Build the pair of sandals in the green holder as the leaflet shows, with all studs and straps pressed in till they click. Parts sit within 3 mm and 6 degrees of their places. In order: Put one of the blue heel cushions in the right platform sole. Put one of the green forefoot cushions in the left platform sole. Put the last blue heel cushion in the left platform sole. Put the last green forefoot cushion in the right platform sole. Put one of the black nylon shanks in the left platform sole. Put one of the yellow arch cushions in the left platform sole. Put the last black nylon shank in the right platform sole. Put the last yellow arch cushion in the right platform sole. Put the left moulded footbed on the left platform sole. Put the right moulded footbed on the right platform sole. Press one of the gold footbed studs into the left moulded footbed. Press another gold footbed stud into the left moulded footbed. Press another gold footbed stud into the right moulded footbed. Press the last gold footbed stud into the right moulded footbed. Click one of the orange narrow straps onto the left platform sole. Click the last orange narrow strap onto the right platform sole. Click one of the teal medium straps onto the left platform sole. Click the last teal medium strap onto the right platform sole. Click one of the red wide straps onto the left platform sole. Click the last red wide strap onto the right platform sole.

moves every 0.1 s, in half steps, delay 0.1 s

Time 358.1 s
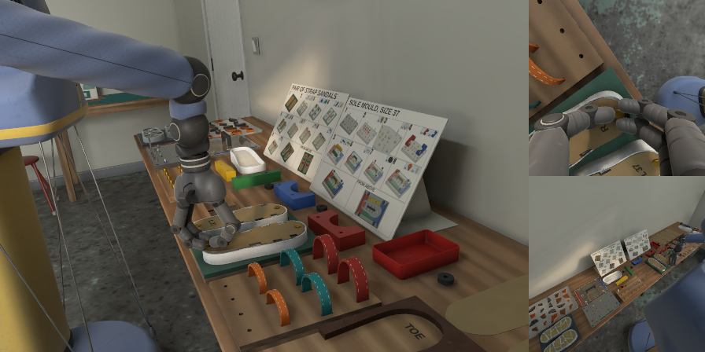C518 R460610474502600501405501532002t500486658i515511660m485510659e386482405

R498498500
R498500500
R498502500
R498496502
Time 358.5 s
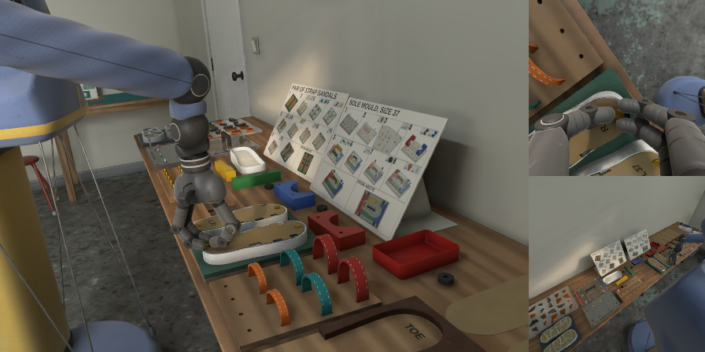C518 R460610474502600501405501532002t500486658i515511659m485510659e386482405

hold
R498498500
hold
hold
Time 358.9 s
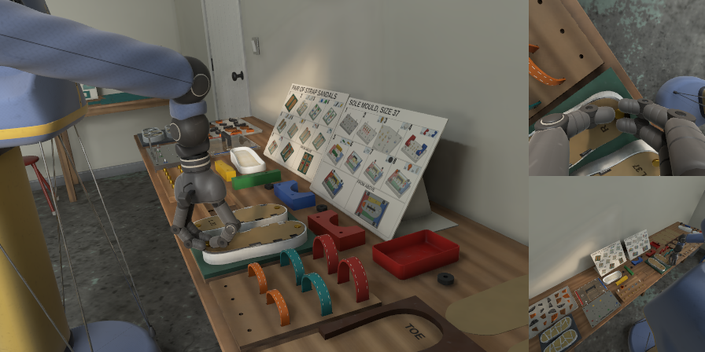C518 R460610474501600501405501532002t500486658i515511660m485510659e386482405

hold
hold
R498496500
hold
R500496498
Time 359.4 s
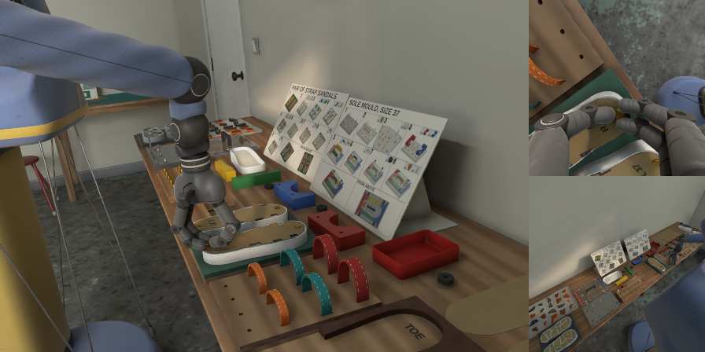C518 R460610474501600501405501532002t500486658i515511660m485510659e385482405

Rt500502499i500499500m500499500
R500496498
R500498498
R500498498
